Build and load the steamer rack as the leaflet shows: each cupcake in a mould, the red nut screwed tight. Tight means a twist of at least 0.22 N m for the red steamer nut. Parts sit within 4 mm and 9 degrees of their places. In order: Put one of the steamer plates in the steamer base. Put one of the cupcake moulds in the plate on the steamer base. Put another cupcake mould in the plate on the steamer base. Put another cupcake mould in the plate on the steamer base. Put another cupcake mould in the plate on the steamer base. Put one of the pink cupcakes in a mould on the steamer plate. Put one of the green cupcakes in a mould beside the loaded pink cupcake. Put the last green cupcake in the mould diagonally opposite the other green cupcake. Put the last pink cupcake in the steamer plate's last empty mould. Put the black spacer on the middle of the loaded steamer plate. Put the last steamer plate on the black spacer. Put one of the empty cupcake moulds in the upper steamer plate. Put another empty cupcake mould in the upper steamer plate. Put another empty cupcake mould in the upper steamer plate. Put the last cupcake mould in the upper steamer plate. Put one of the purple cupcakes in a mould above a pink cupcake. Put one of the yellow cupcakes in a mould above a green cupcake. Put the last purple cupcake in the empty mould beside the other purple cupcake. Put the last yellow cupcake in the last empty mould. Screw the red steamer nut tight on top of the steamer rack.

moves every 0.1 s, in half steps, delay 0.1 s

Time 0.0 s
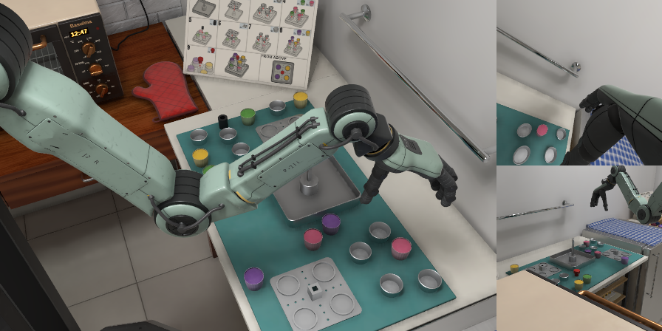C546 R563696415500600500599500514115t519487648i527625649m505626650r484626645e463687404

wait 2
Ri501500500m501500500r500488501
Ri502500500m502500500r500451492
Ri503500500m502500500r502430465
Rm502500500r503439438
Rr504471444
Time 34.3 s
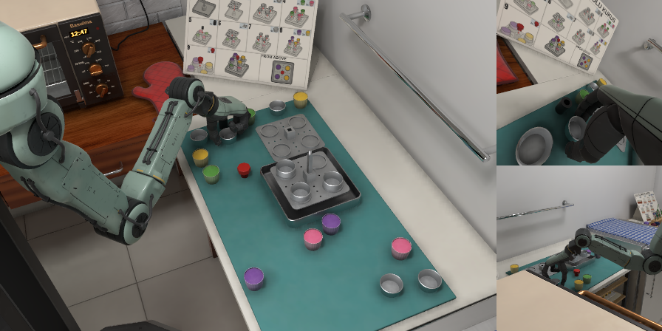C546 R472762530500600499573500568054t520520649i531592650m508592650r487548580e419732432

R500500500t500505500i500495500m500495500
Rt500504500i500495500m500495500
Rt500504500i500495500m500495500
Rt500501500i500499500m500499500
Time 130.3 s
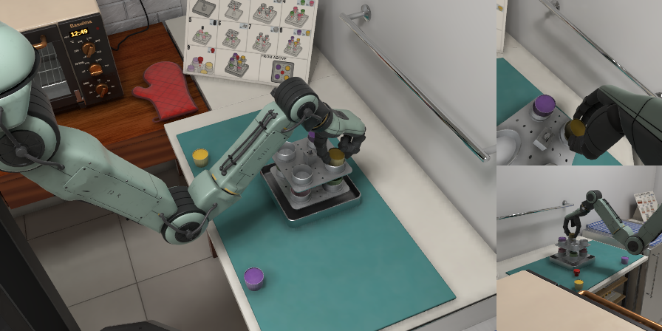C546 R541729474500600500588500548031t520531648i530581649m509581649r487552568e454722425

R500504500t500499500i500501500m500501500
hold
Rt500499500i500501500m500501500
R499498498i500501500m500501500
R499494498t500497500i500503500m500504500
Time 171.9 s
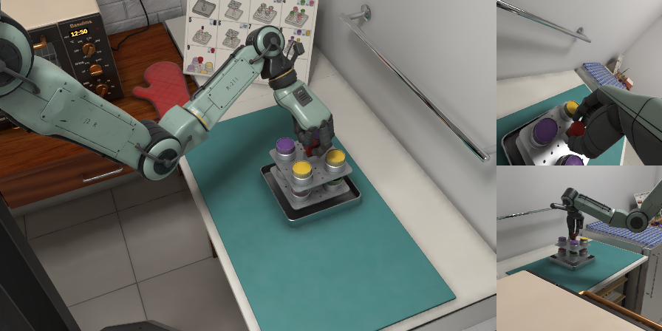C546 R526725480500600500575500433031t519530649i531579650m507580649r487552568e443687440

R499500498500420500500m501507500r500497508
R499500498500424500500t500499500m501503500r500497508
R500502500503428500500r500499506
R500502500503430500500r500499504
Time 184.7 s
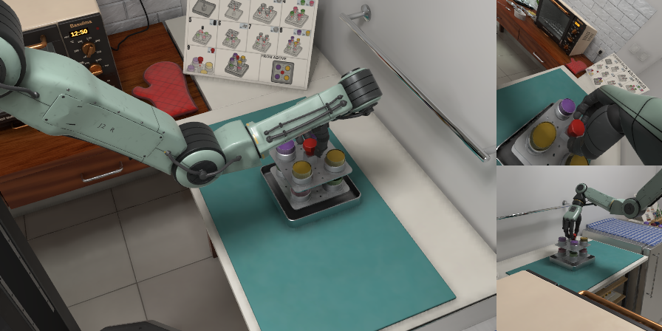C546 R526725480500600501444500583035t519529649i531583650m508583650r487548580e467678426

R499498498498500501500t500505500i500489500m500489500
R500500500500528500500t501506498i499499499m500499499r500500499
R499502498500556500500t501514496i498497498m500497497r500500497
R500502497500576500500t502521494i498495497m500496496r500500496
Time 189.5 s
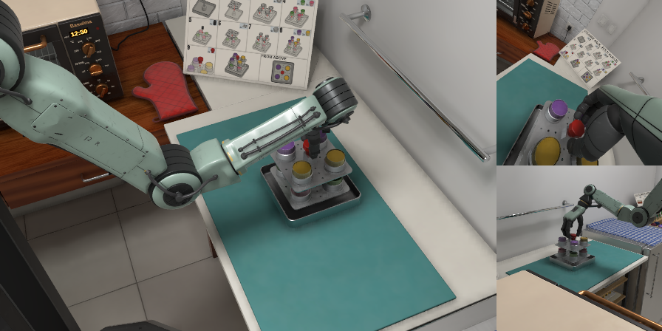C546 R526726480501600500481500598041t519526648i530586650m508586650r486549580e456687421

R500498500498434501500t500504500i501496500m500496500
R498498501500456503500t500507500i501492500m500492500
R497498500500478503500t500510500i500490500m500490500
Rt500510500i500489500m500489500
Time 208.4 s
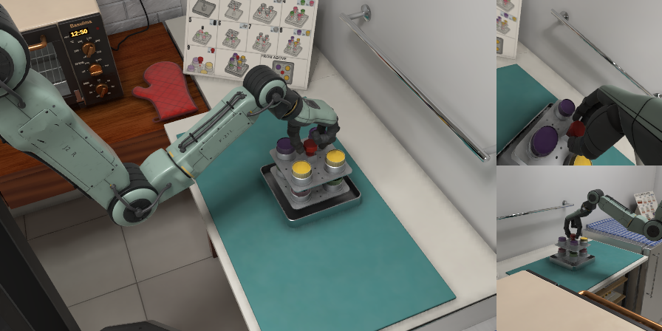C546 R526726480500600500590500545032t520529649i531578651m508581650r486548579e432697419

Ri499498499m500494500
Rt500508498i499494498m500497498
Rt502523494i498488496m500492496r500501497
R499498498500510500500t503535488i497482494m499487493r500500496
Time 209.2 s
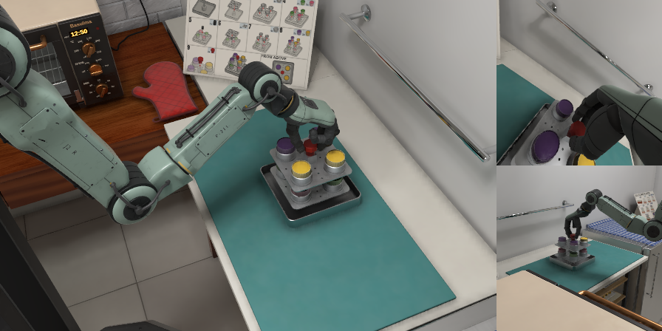C546 R526726481500600500596500527026t517531648i531575650m508578650r486549574e432697421

R500498497500528500500t507536487i497481493m500484493r500501497
R500498497500528500500r500501497
R500498500500528500500r500501497
R500498500498528501500t508535488r500501497
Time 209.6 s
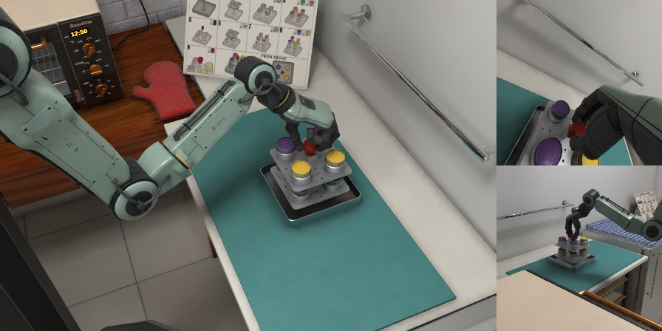C546 R526726481500600500600500506026t516532648i531575650m509578650r486550570e432696423

R499498498498526501500
R500498497500528500500t510535487r500501498
R499498498499528498500
R499498498499528498500
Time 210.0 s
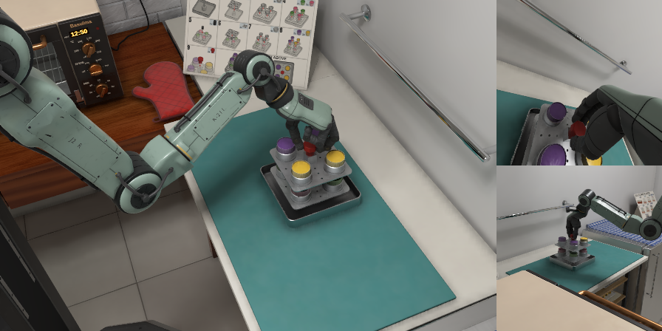C546 R526726481501600500599499486026t515532648i531575650m509579650r486551568e433695427

R500498497500526500500t511535487m498482492r500501500
R499498498498520501500
R499498498498514501500t513535487
R500498497500510500500
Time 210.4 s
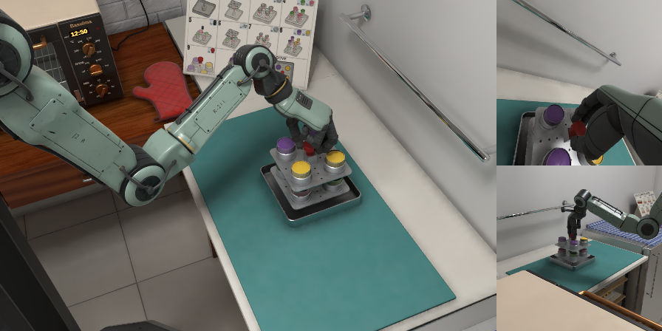C546 R526726481500600499596499472025t515532648i531575650m508579650r486552568e435694429

R499498496500510500500
R499498498500512500500
R499498498500512500500
R499498498500510500500
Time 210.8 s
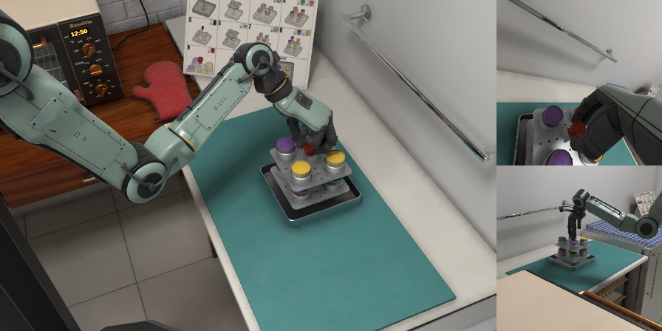C546 R526726481501600500594499465025t516532648i532575650m508578650r486552568e435693430

R499498498498510501500t514535487i496481493
R499498498498510501500
R499498498500512500500
R499498498500512500500
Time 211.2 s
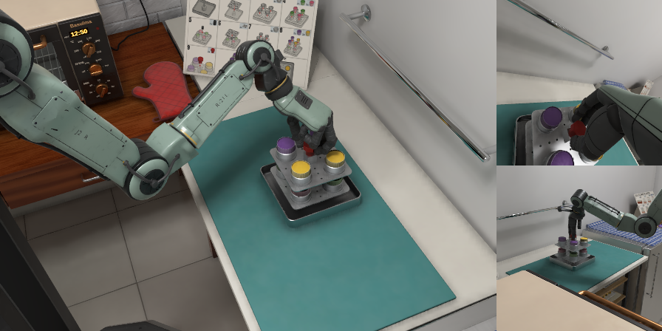C546 R526726480500600499591499460025t516532648i531575650m508578650r486552568e436693432

R499498498500510500500
R499498498500510500500t515535487
R499498498500512500500
R499498498500512500500
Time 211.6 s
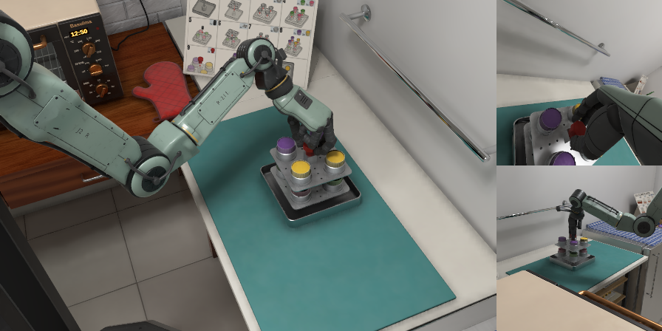C546 R526726480501600500589499454025t516532648i531575650m508578650r486552568e437692433

R499498498500512500500t516536487
R499498498500512500500
R499500498500500500500
hold
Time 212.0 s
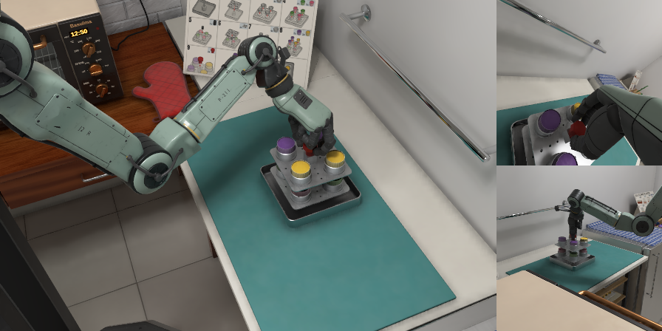C546 R526726480501600500586499449025t516532648i531575650m508578650r486552568e438691434

Rt517536487
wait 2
Rt516534488m499483493
Rt508517496i498491497m500492497
Rt499500500i500500501m500499500
Rt500499500i500501500m500501500
hold
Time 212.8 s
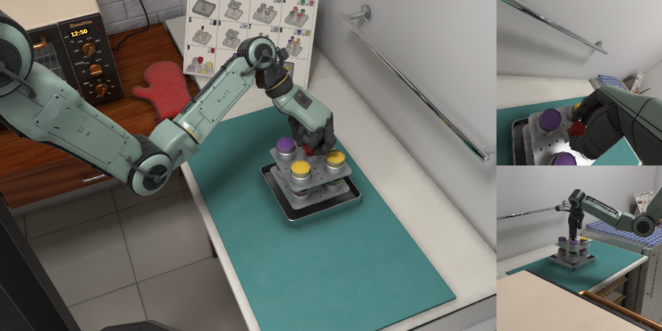C546 R526726480501600500587499451027t517531648i532576651m508579650r486552568e438692434

Rt501500499i500501499m500501499
R500500500t501499500i500501500m500501500
Rt501496500i499506500m500505500r500499501
Rt502492500i499512499m500509500r500498506
Rt502495500i499510499m500507500
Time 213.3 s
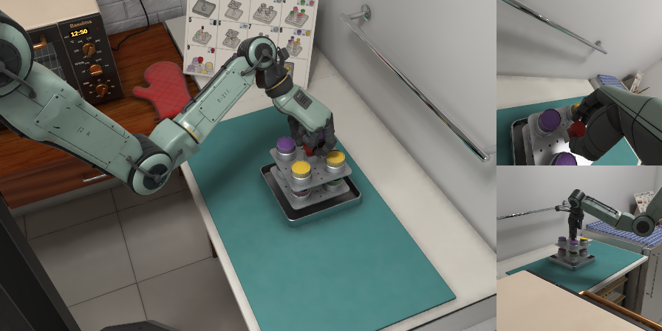C546 R526726480501600500586499450035t517528648i531580651m508583650r486551568e438691434

Rt502498500i500505499m500503500r500499507
Rm500499500r500499506
Ri500499500r500499505
hold
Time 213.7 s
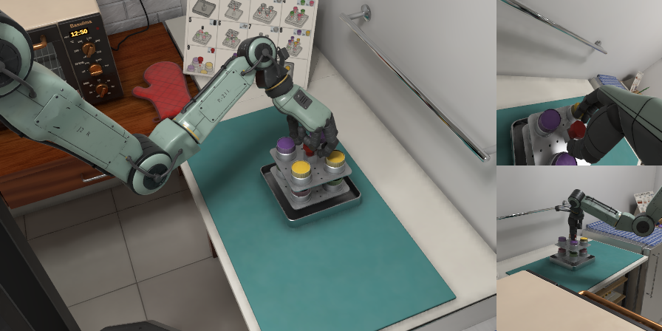C546 R526726480501600500586499450045t519524648i531588649m508588650r486549577e438691434

Rr500500502
Rr500500501
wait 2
R500494500
R500484500501500502500t500499500i500502500m500502500
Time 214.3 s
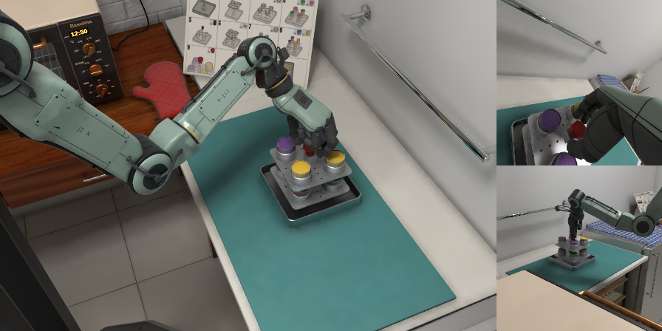C546 R526726480501600500586499450044t519524648i531587650m508587650r486549579e438691434

R494470495501498502500t500495500i500505500m500505500
R484460489500496500500t500492500i500508500m500509500
R463458478500492500500t500489500i500510500m500510500
R440464465498484501500t500489500i500511500m500511500
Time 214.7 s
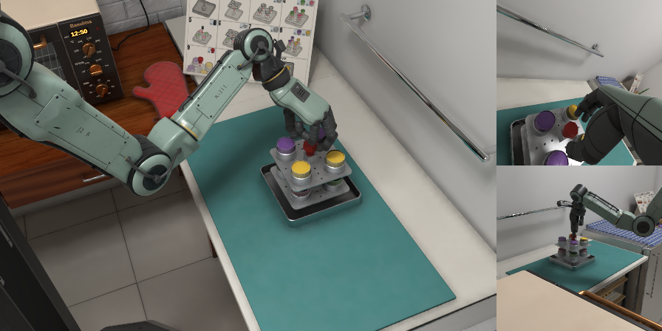C546 R524719479501600500588500452056t519519648i531593650m508594650r486549579e438692434

R424472455498480501500t500489500i500511500m500511500
R419476451500480500500t500491500i500509500m500509500
R416480451498478501500
R418484453500478503500
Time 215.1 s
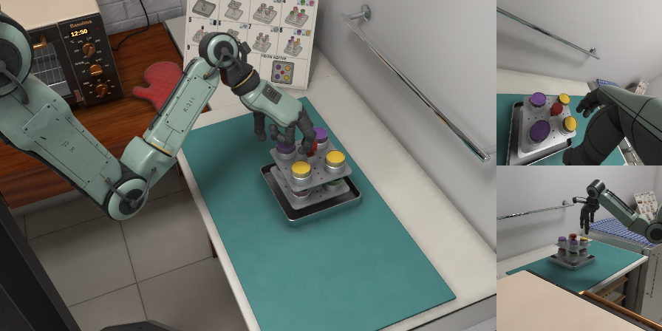C546 R504712468501600500595499467083t519505648i531607650m508607650r486549579e423699420

R428490457500482503500
R439498464498484501500
R455504474498488501500
R475510484500494503500
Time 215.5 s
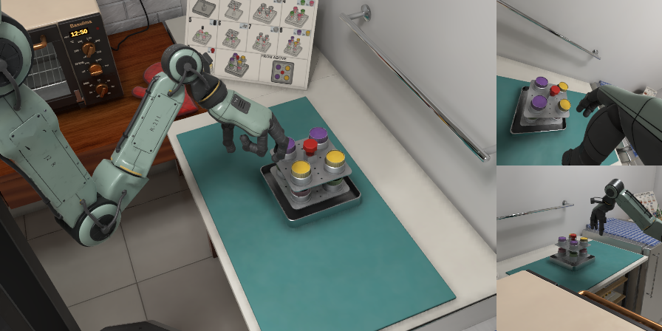C546 R492710460501600500598499479084t519505648i531608650m508608650r486549579e414701411

R489510493
hold
hold
hold
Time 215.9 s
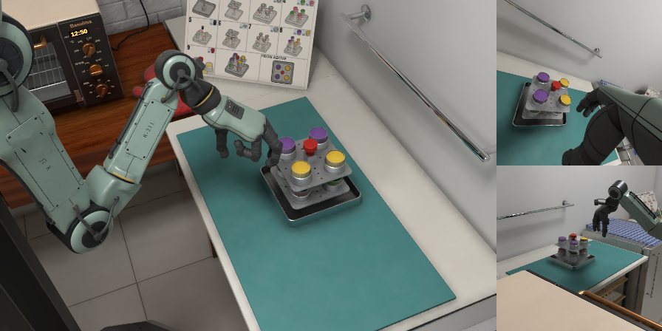C546 R489712459500600500598500480084t519505648i531608650m508608650r486549579e410702408

hold
hold
hold
hold
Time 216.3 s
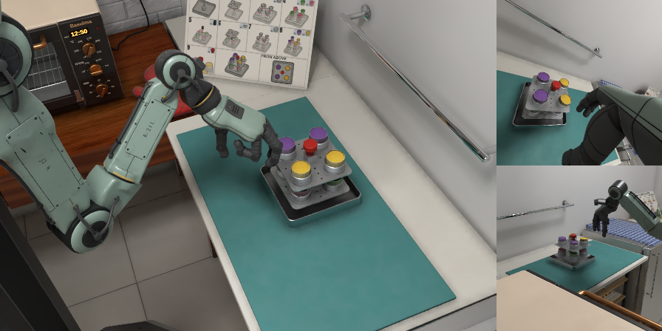C546 R489712459500600500598500480084t519505648i531608650m508608650r486549579e410702408

hold
hold
hold
hold
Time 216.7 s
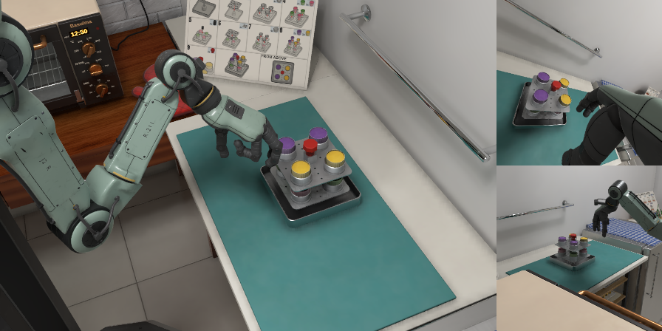C546 R489712459500600500598500480084t519505648i531608650m508608650r486549579e410702408

done
